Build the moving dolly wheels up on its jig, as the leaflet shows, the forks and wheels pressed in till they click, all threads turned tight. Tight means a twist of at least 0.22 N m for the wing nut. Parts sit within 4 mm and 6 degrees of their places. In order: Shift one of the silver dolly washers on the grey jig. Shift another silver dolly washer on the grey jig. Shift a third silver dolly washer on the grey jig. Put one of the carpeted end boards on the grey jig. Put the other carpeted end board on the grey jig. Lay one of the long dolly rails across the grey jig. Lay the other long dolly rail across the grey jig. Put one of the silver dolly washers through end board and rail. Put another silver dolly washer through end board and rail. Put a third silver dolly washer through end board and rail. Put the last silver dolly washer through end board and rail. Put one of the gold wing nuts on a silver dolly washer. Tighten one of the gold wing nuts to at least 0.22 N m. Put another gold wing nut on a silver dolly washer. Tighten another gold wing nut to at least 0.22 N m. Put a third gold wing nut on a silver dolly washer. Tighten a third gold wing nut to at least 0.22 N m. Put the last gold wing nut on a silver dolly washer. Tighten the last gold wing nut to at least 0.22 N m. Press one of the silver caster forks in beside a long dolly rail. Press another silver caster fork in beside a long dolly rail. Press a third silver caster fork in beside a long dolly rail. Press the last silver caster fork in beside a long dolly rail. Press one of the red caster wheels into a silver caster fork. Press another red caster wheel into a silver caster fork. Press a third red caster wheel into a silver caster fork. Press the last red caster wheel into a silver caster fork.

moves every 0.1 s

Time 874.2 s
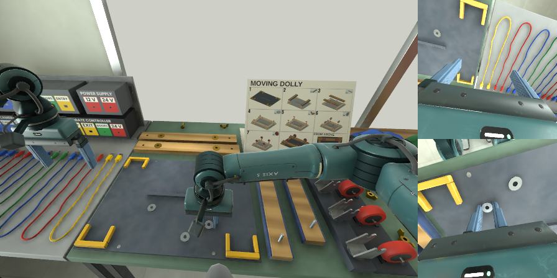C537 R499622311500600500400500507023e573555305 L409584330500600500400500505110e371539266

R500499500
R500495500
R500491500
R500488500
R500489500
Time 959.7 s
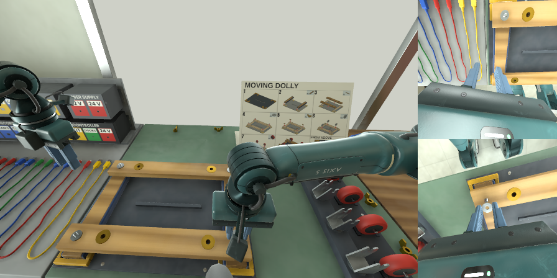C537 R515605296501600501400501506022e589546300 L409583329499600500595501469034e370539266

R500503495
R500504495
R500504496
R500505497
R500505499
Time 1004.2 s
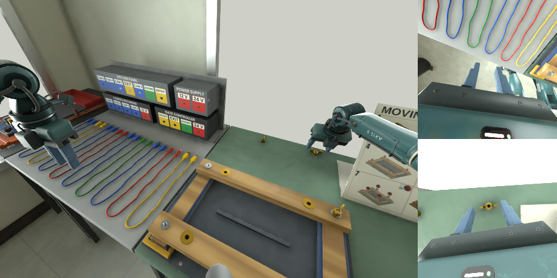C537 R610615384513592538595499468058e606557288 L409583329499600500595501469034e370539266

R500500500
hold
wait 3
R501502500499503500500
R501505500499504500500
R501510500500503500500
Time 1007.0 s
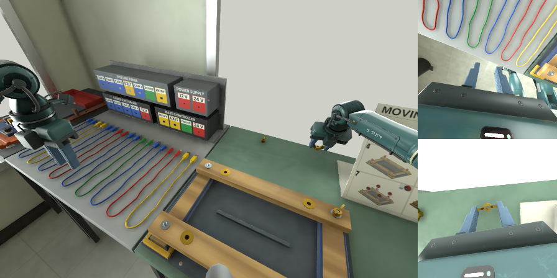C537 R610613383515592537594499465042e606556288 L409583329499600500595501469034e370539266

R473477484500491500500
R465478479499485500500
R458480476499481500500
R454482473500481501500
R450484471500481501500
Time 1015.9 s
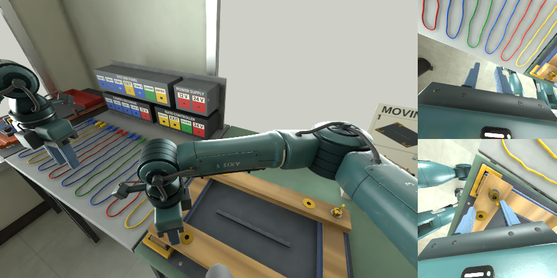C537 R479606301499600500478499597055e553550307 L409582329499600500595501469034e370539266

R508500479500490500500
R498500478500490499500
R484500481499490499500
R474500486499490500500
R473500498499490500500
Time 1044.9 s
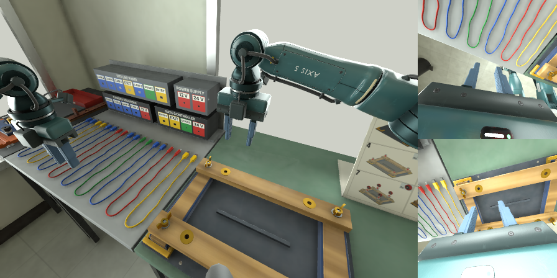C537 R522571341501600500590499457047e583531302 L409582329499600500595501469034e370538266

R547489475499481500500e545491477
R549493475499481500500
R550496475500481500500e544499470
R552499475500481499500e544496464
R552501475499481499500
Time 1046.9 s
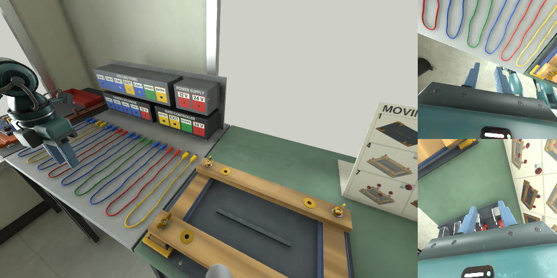C537 R628587292500600499560500580047e633543218 L409582329499600500595501469034e370538266

R541523483500484499500e497504481 Le499502500
R536524485500490499500
R528521488500495500500
R517518491
R508510496
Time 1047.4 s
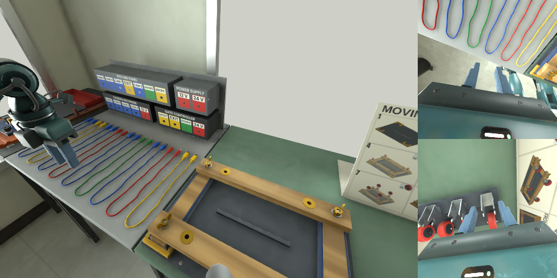C537 R645599284500600499546501589047e631544211 L409582329499600500595501469034e370539266

hold
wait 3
R500500500
hold
hold
R499509499
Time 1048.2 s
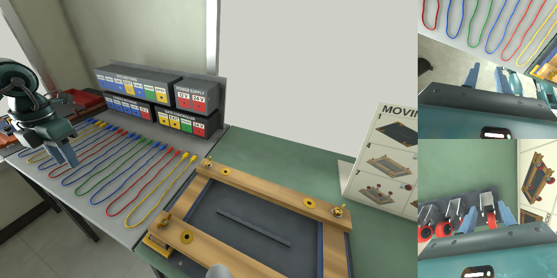C537 R645600284501600499546501589047e631544211 L409582329499600500595501469034e370539266

R499518499500501500500
R499524499
R500524500
R500519500
R500511500
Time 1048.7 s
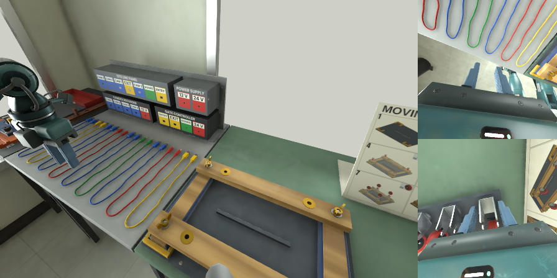C537 R645611283501600499547501588047e632543211 L409582329499600500595501469034e370539266

R500505500
hold
hold
R500499501500500500460
R500499501500500500460
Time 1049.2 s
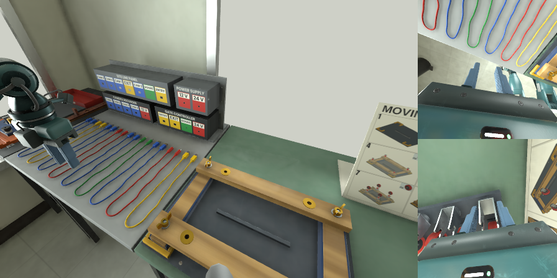C537 R645611283501600499547501588037e632543212 L409582329499600500595501469034e370539266

R500500500500500500460
R500500500500500500467
R500499500
R500493500
R500486500
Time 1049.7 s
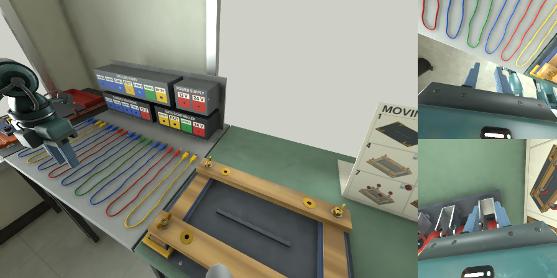C537 R645609283501600499547501588033e632543212 L409582329499600500595501469034e370539266

R500482500
R500482499
R500488500
hold
hold
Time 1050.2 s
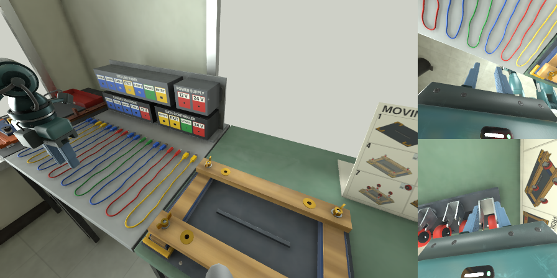C537 R645604284501600499547501588033e631543211 L409582329499600500595501469034e370539266

hold
R493491503e499503501
R483482508e500504504
R468477515
R456477521
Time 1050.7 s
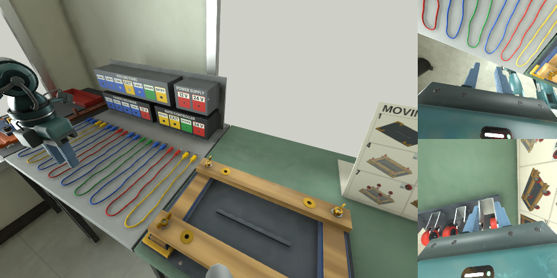C537 R636596288501600499547500588033e632544213 L409581329499600500595501469034e370539266

R447479525
R444483527
R443487527
R442489527
R442490528
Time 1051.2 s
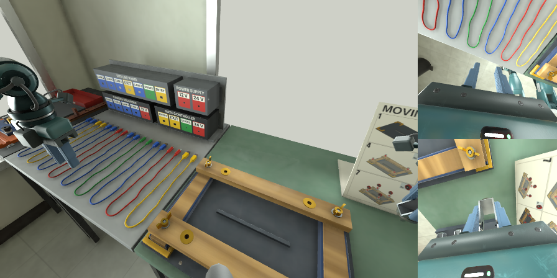C537 R606589303501600499547500588033e634542231 L409582329499600500595501469034e370539266

R442492528
R443494527e490493552
R442495527e486492554
R442495528e481491555
R442497528
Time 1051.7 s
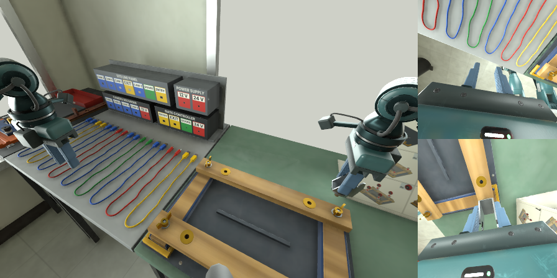C537 R576586317501600499547500588033e628539260 L409582329499600500595501469034e370539266

R442498529
R442500528501500501500
R441501528
R441502528
R441504529
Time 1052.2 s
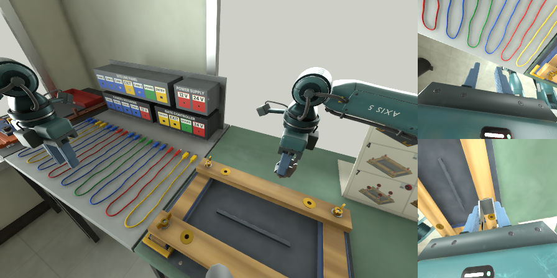C537 R546586332500600500547500588033e609538287 L409582329499600500595501469034e370539266

R442507528e452498536
R443510528
R446512527
R453516524
R463518519
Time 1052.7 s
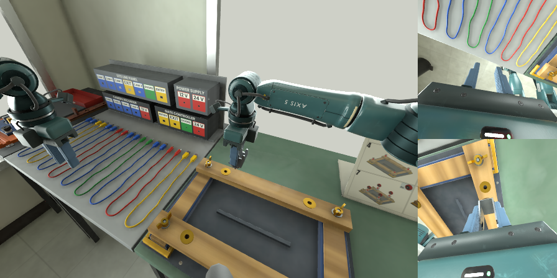C537 R518593346500600499547500588033e582539303 L409582329499600500595501469034e371539266

R476515513
R487511507
hold
R500501501
hold
hold
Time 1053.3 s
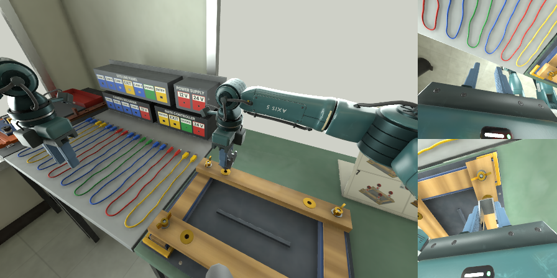C537 R513597348500600500547500588033e574542305 L409581329499600500595501469034e370539266

R500500500
hold
R500500500
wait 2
R500501500
R500503500
R500505500
R500506500
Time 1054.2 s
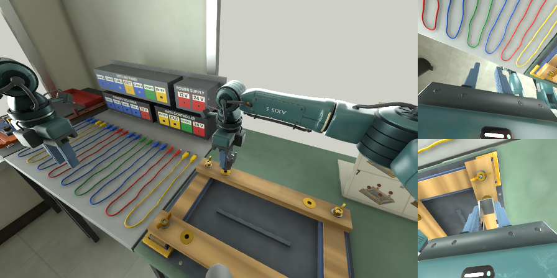C537 R513598348500600500547500588033e574542306 L409581329499600500595501469034e370539266

R500506500
R500506500
R500505500
R500505500
R500505500
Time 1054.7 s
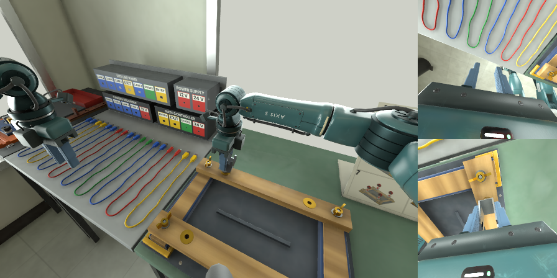C537 R513602348500600500547500588033e574544306 L409581329499600500595501469034e370539266

R500506500
R500505500
hold
hold
hold
R500504500
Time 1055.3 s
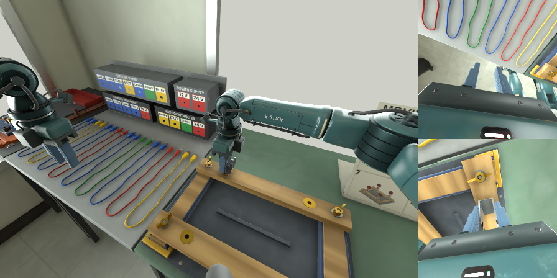C537 R513603348500600500547500588033e574545306 L409581329499600500595501469034e370539266

R500508500501500501500
R500512500
R500516500
R500521500
R500524500
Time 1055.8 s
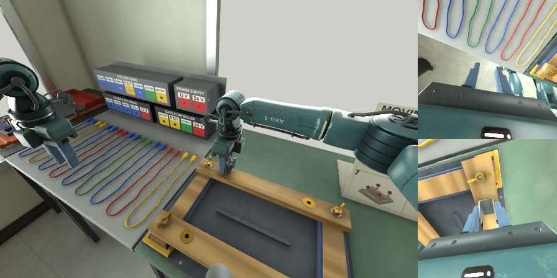C537 R513604349499600501547499588033e575546306 L409581329499600501595501469034e370539267

hold
R501521500
R501509500
R501500500
R501495500
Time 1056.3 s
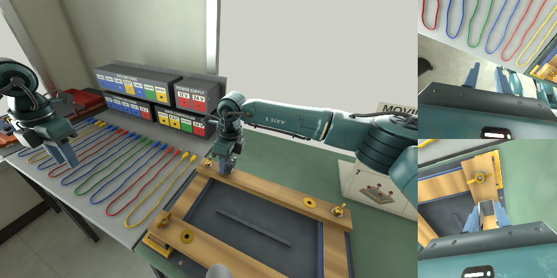C537 R513605349499600501547500588033e575546305 L409582329499600500595501469034e370539266

R501493500
hold
R501493500
hold
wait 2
R500499500500500500500
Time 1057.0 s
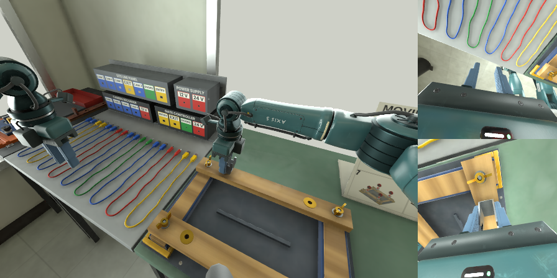C537 R513604348499600502547499588033e576545305 L409581329499600500595501469034e370539266

hold
hold
R500497499
hold
R500499500500500500500
hold
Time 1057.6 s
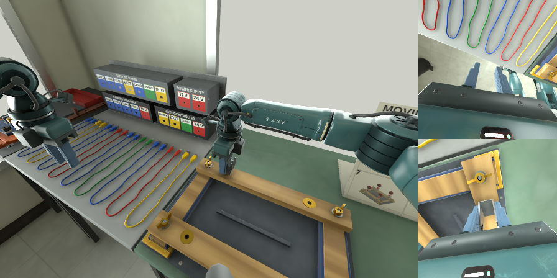C537 R513605348499600501547500588033e575546305 L409582329499600500595501469034e370539266

hold
R500499499
R500500500
hold
hold
hold
R500500500500500500514
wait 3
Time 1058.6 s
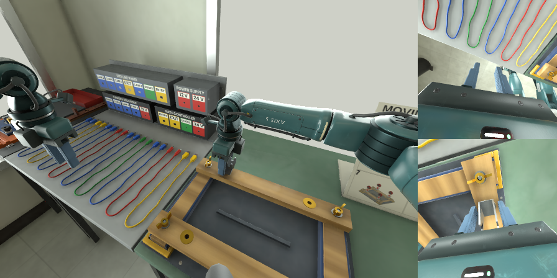C537 R513605348498600501547500588047e575546305 L409582329499600500595501469034e370539266

R500500500
R500488500500500499500
R501472500
R501465500
R501469499
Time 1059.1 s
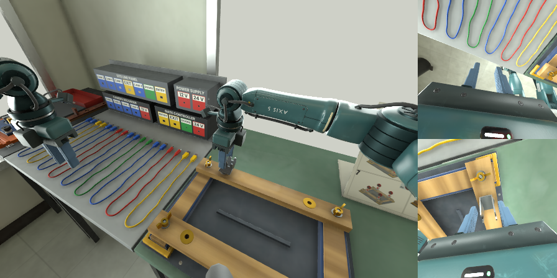C537 R513596349499600501547499588047e575541305 L409582329499600500595501469034e370539266

R500480499
R500491500
hold
hold
hold
B497501493
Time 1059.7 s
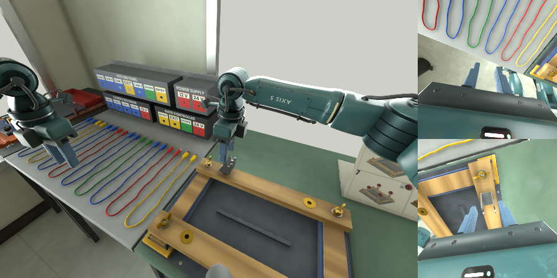C537 R513591348499600501547499588047e575539305 L409581329499600500595501469034e370539266

B491503478
B484505459
B479507445
B476508439
B477508441
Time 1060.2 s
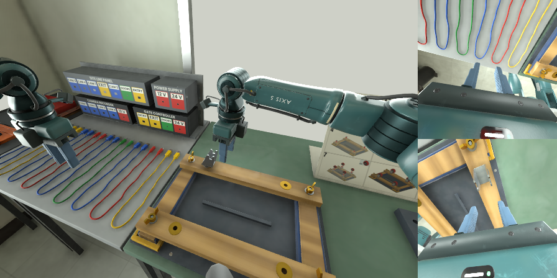C537 R513591348499600501547499588047e576539302 L409581329499600500595501469034e371539268

B481507450
B487505466
hold
hold
hold
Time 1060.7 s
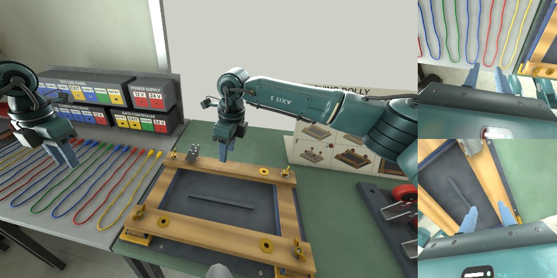C537 R513591348499600501547499588047e575539305 L409581329499600500595501469034e370539266

hold
hold
hold
R502500499
R512499496
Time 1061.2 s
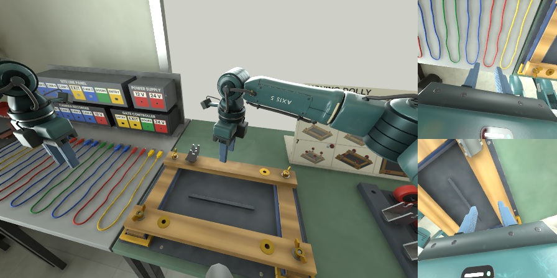C537 R514591348499600501547499588047e575539305 L409582329499600500595501469034e371539266

R526498491
R543497486500498500500
R555496481500496500500
R563496479499496500500
R564496478499496500500
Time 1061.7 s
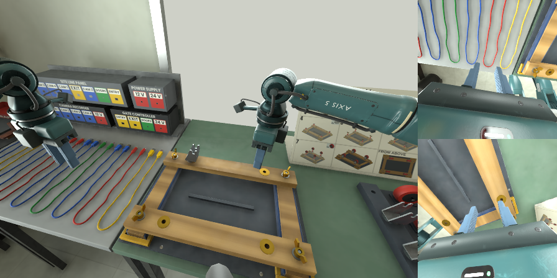C537 R539589339499600501543499590047e597539296 L409581329499600500595501469034e370539266

R564497478499495499500
R564498478499495499500
R565499478499496500500
R564500479499496500500
R564501479499495499500
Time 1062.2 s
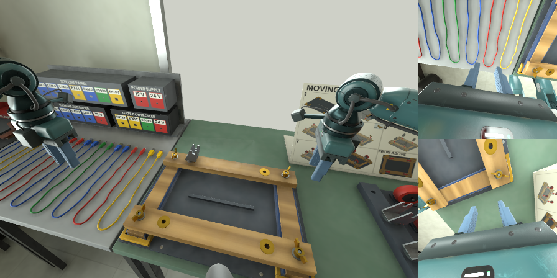C537 R573588328499600500535500594047e620540274 L409581329499600500595501469034e370539266

R563502479500495499500e527500451
R564504478500496499500
R565506478500496500500
R563511479499495500500
R561514480499495499500
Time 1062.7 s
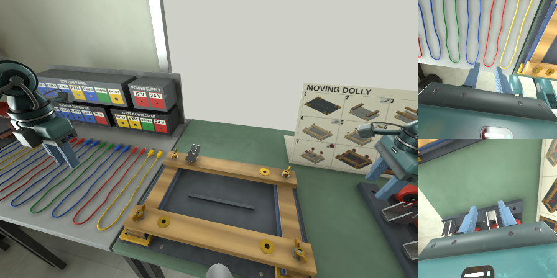C537 R606591316499600500527501596047e632542248 L409581329499600500595501469034e370539266

R553518483499496499500
R543520486500497499500
R528517491
R515511496
R505506499
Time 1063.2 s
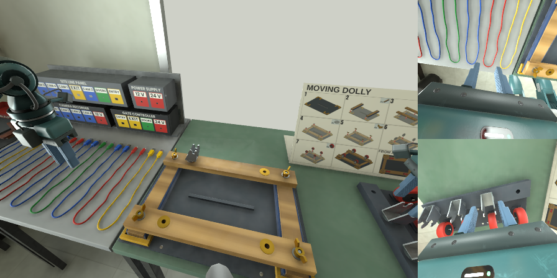C537 R623599311500600499524501597047e634543237 L409581329499600500595501469034e370539266

hold
hold
hold
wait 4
R501509500
R501518499
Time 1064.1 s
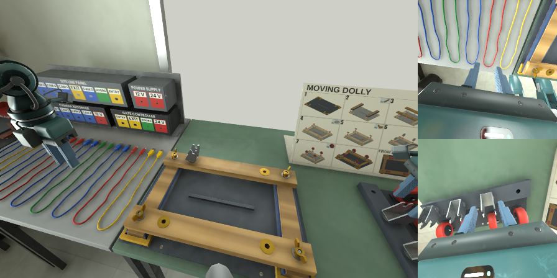C537 R623600311501600499524501597047e634543237 L409581329499600500595501469034e370539266

R501524499
R500523500
R500518500
R500511500
R500505500
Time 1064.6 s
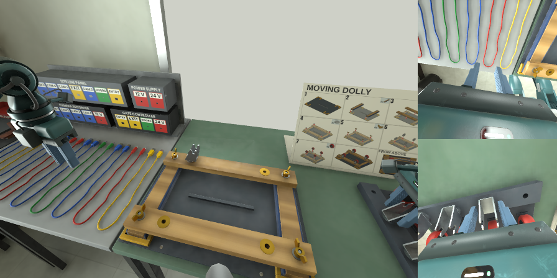C537 R623610310501600499524501597047e633545238 L409581329499600500595501469034e370539266

hold
hold
R500500500500500500460
R500500500500500500460
R500500500500500500460
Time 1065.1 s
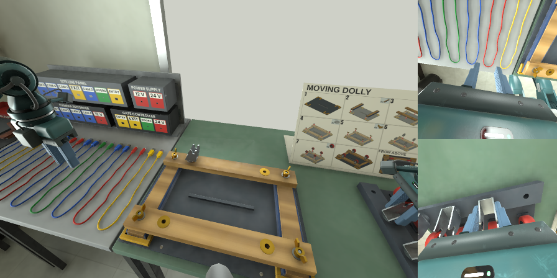C537 R623611310501600499524501597033e633545238 L409581329499600500595501469034e370539266

R500500500500500500467
R500498500
R500493500
R500486500
R500482500
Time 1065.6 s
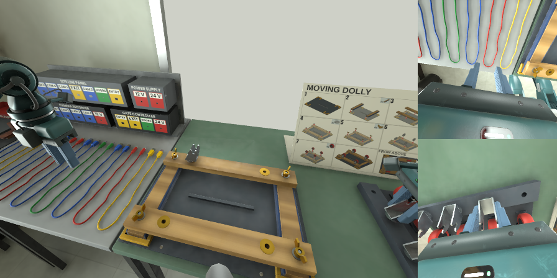C537 R623607310501600499524501597033e633544237 L409581329499600500595501469034e370539266

R500482500
R500488500
hold
hold
hold
hold
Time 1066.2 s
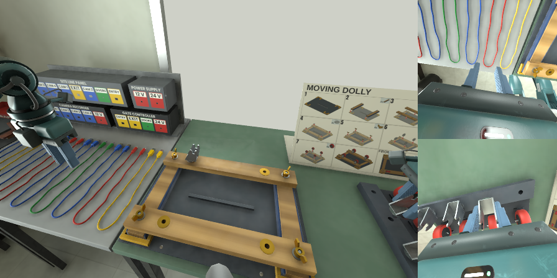C537 R623603310501600499524501597033e634544237 L409581329499600500595501469034e370539266

R494491502
R486481506
R472474513
R460474519e496494529 Le501500500
R451477523
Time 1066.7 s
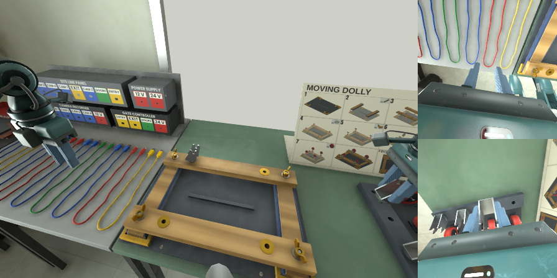C537 R610593317501600499524501597033e633543244 L409581329499600500595501469034e370539266

R448481525500500501500
R445487526
R445490526
R444493526
R444495526e475494544
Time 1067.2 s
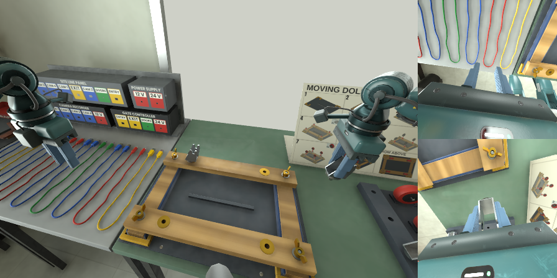C537 R581587331500600499524501597033e624541267 L409581329499600500595501469034e370539266

R444499526
R444502526
R444507526
R447511525
R456516520501500501500
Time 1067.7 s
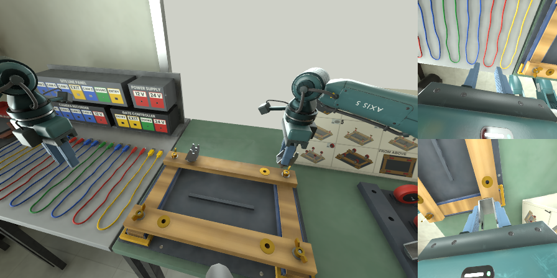C537 R552590344500600499524501597033e606540289 L409581329499600500595501469034e371539266

R468518515501500501500
R481516509
R490511505
R497505502
hold
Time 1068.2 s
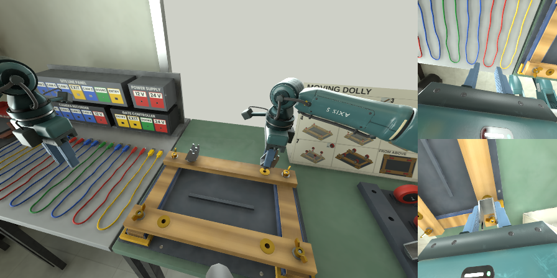C537 R545596348499600500524500597033e599543295 L409581329499600500595501469034e370539266

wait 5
R500501500
R500503500
R501505499
R501506499
R500506500
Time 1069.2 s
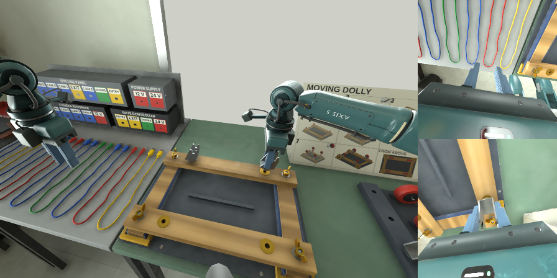C537 R545598347499600500524500597033e599544295 L409581329499600500595501469034e370539266

R500505500
R500505500
R500505500
R500506500
R499506500
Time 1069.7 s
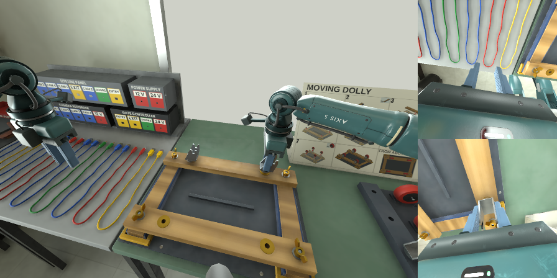C537 R545601347499600500524500597033e599545295 L409581329499600500595501469034e370539266

R500505500
hold
hold
hold
R499504500
R499509500
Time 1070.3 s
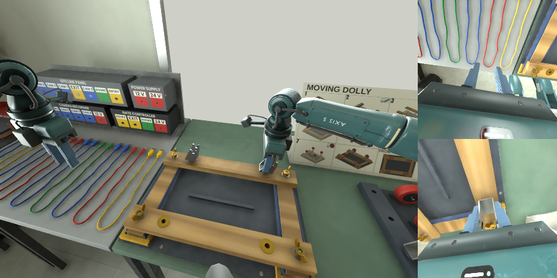C537 R545603347499600500524500597033e599546295 L409581329499600500595501469034e370539266

R499512500
R500516500
R500521500
R500524500
R500525500
